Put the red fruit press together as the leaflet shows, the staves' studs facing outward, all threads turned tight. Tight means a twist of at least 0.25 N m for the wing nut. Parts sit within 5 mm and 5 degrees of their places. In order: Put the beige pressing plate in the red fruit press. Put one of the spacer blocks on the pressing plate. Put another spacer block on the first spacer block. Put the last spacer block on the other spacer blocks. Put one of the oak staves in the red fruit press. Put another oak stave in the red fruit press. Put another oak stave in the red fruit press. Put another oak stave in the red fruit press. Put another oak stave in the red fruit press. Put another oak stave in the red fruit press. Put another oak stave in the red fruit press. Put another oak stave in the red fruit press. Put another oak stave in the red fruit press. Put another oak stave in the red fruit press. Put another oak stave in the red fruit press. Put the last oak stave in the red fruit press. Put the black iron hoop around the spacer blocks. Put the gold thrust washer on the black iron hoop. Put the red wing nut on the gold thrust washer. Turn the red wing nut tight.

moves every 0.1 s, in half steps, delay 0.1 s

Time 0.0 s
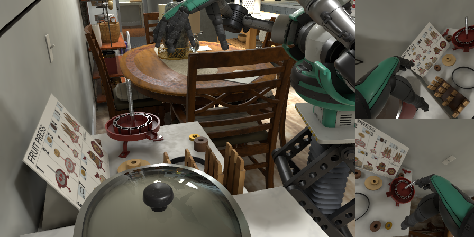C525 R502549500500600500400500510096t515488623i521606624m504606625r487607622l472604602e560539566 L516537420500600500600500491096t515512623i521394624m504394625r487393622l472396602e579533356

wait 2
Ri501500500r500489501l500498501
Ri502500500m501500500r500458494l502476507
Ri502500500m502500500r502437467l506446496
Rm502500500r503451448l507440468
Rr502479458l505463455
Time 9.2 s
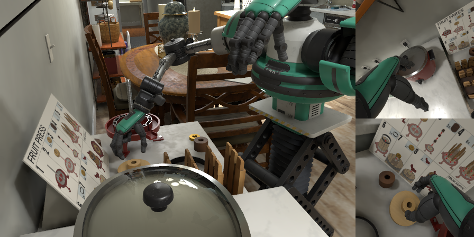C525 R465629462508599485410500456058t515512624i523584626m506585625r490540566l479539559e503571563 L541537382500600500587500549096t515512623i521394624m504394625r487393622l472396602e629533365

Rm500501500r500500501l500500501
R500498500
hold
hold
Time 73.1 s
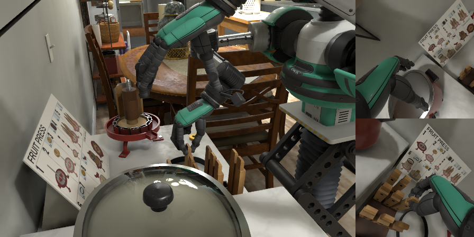C525 R509604427492600498403492477005t515536624i524556625m507556625r490540561l479540556e527553519 L506543368500600500600500498096t515512623i521394624m504394625r487393622l472396602e603535353

R486420548l500500498
R474440578502500499500r500501497l500500498
R464462600e504484597
R457476613501500497500l500501498e513488613
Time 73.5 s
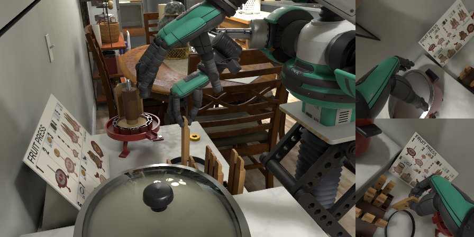C525 R506587436492600498403492477005t515536624i524556625m507556625r490540558l479540553e526546529 L507543368500600500600500498096t515512623i521394624m504394625r487393622l472396602e603535353

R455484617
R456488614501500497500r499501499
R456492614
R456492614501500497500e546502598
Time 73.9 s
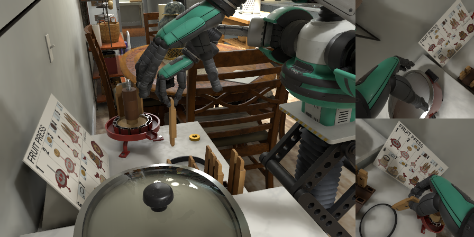C525 R497583461494600498403493477005t515536624i524556625m507556625r490541556l478541551e531545553 L506543368500600500600500498096t515512623i521394624m504394625r487393622l472396602e603535353

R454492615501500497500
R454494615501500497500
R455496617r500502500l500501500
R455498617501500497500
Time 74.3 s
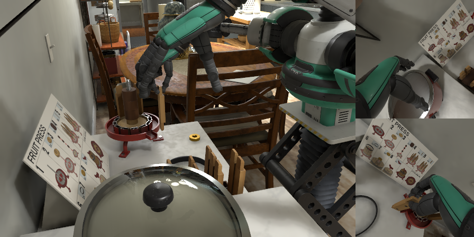C525 R487582486495600499403495477005t515536624i524555625m507556625r490542556l478541551e541547573 L506543368500600500600500498096t515512623i521394624m504394625r487393622l472396602e603535353

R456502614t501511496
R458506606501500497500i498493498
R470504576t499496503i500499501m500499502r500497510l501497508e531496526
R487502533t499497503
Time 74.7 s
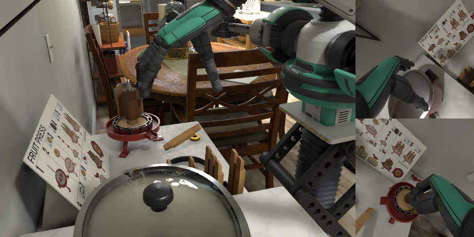C525 R477582510497600499403497476000t516545622i524552624m506552623r490543556l478542551e553549585 L507543368500600500600500498096t515512623i521394624m504394625r487393622l472396602e603535353

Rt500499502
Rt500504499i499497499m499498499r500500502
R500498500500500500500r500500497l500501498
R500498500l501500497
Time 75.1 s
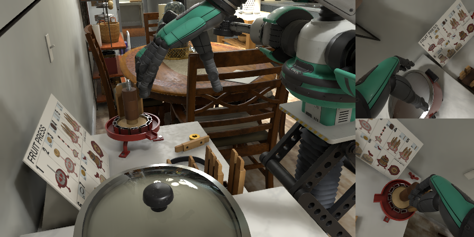C525 R476583515497600499403497476000t515543624i524552625m506551625r490540566l479539559e555548586 L506543368500600500600500498096t515512623i521394624m504394625r487393622l472396602e603534353

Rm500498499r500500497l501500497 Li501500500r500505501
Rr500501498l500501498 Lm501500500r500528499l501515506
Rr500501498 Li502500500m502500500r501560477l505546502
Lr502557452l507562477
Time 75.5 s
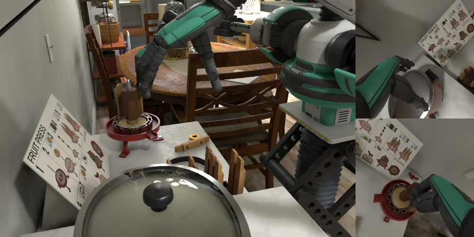C525 R476583515497600499403497476000t515543624i524552625m506551625r490541562l479540556e555548586 L506543368500600500600500498096t515512623i522395624m504394625r487404623l472400604e603534353

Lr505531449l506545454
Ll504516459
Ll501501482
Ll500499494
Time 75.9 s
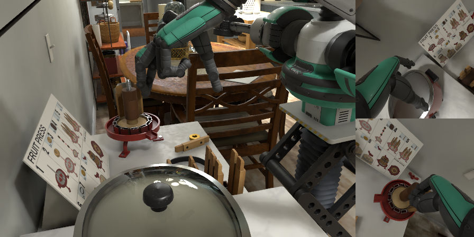C525 R476583515497600499403497476000t515543624i524552625m506551625r490541561l478540555e554548586 L506543368500600500600500498096t515512623i523394624m506394625r490460568l478462563e603534353

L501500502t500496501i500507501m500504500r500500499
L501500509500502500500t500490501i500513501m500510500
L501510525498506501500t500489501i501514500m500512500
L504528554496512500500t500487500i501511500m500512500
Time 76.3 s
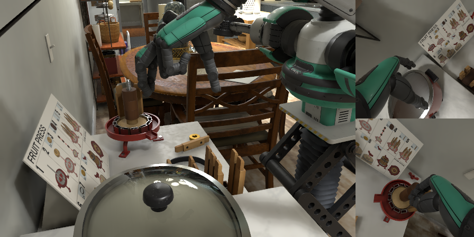C525 R476583515497600499403497476000t515543624i524552625m506551625r490541561l478540555e554548586 L507543369500600500600500497092t515507624i523403626m506399625r490460567l478461560e603534353

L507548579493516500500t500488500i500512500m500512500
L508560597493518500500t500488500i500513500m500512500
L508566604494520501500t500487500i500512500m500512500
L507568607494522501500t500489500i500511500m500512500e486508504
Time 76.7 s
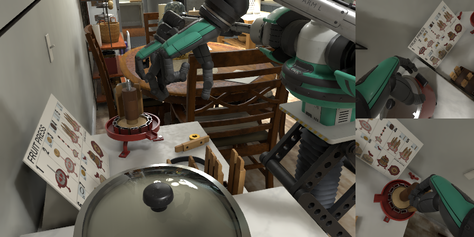C525 R476583515497600499403497476000t515543624i524552625m506551625r490541561l478540555e554548586 L508554387499600495599500484056t515490624i524421625m506417625r490460566l478461560e602538352

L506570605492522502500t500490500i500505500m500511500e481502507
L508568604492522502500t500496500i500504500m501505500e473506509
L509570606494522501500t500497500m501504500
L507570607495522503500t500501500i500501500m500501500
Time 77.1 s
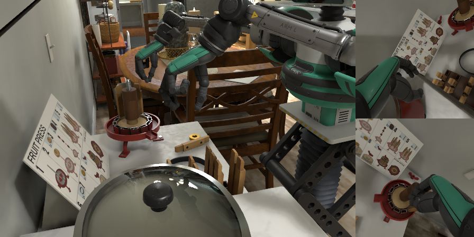C525 R476582515497600499403497476000t515543624i524552625m506551625r490541561l478540555e554548586 L509567407497599490595500470036t515480624i524429625m506428625r490460566l478461560e598539354

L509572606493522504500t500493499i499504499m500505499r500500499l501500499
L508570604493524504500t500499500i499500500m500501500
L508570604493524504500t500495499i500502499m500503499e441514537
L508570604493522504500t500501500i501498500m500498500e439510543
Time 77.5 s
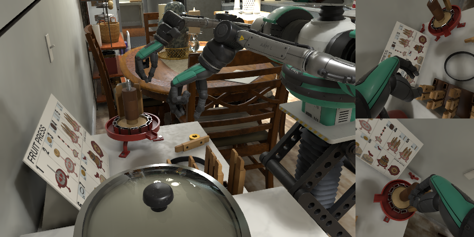C525 R476583515497600499403497476000t515543624i524552625m506551625r490541561l478540555e554548586 L510585433492599485588500452030t515476624i523431625m507431625r490460566l479461559e583543361

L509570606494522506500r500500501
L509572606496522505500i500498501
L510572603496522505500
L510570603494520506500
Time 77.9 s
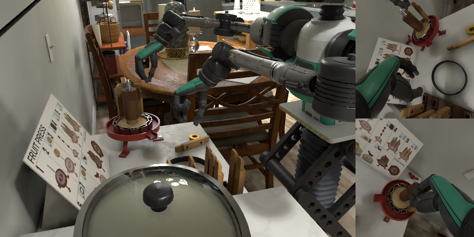C525 R476583515497600499403497476000t515543624i524552625m506551625r490541561l478540555e554548586 L512598453487598482580499440031t515476624i524430625m507430625r490460566l479461559e573546370

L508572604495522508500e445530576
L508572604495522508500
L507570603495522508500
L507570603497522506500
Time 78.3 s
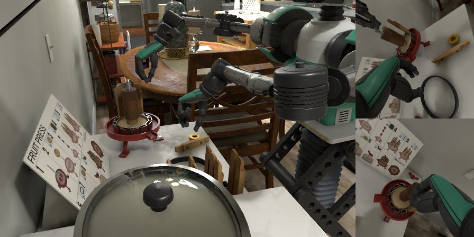C525 R476583515498600499403497476000t515543624i524552625m506551625r490541561l478540555e554548586 L513614475480596480569499427032t515477624i524430626m507430625r490460566l479461559e561553386

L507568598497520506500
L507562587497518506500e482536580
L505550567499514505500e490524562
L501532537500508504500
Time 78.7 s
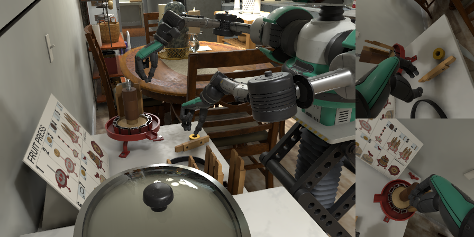C525 R476583515497600499403497476000t515543624i524552625m506551625r490541561l478540555e554548586 L515628497474595481557499418032t515477624i524430626m507430625r490460566l479461559e555562404

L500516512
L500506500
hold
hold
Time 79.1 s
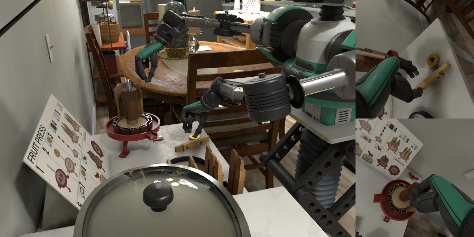C525 R476583515497600499403497476000t515543624i524552625m506551625r490541561l478540555e554548586 L515633502472594482554500416032t515477624i524430626m507430625r490460566l479461559e554564409

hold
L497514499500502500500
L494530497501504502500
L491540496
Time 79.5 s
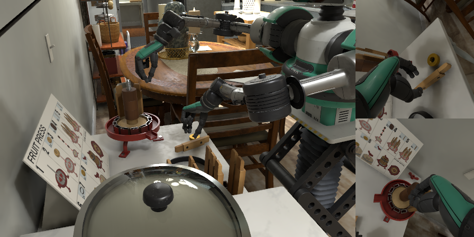C525 R476583515497600499403497476000t515543624i524552625m506551625r490541561l478540555e555548586 L515634502471594482553500415032t515477624i524430626m507430625r490460566l479461559e554565409

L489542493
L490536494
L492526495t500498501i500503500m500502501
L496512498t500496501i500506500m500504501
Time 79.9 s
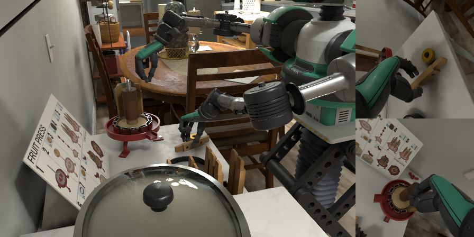C525 R476583515497600499403497476000t515543624i524552625m506551625r490541561l478540555e554548586 L513643500471594483552501415032t515477624i524430626m507430625r490460566l479461559e556570409

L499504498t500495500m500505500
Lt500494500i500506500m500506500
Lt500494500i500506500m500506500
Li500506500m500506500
